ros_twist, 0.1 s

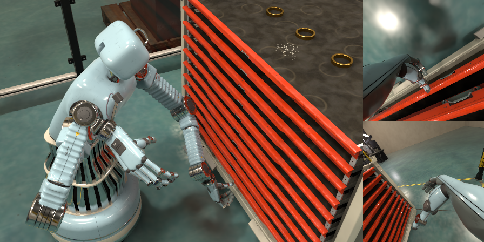R 520 -264 868, 43 71 -56, 73 -64 -24, 108, tips 16 23 126, 25 155 127, 7 155 127, -11 156 122, -28 156 103. L 635 192 251, 72 68 -15, 2 19 98, 38, tips 16 -62 127, 25 -116 128, 6 -116 127, -11 -117 122, -27 -120 106. Camera 862 -970 1700, -28 70 -66, 93 36 -1

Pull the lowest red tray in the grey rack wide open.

right_twist: {linear: {x: 0.000, y: -0.001, z: 0.000}, angular: {x: 0.00, y: 0.00, z: 0.00}}
right_gripper: {position: 0.108}
right_thumb: {thumb_x: 0.000, thumb_y: 0.000, thumb_z: 0.000}
right_index: {index_x: 0.000, index_y: 0.000, index_z: 0.000}
right_middle: {middle_x: 0.000, middle_y: 0.000, middle_z: 0.000}
right_ring: {ring_x: 0.000, ring_y: 0.000, ring_z: 0.000}
right_little: {little_x: 0.000, little_y: 0.000, little_z: 0.000}
left_twist: {linear: {x: 0.066, y: 0.021, z: -0.028}, angular: {x: 0.35, y: 0.34, z: -0.19}}
left_gripper: {position: 0.038}
left_thumb: {thumb_x: 0.000, thumb_y: 0.000, thumb_z: 0.000}
left_index: {index_x: 0.000, index_y: 0.000, index_z: 0.000}
left_middle: {middle_x: 0.000, middle_y: 0.000, middle_z: 0.000}
left_ring: {ring_x: 0.000, ring_y: 0.000, ring_z: 0.000}
left_little: {little_x: 0.000, little_y: 0.000, little_z: 0.000}
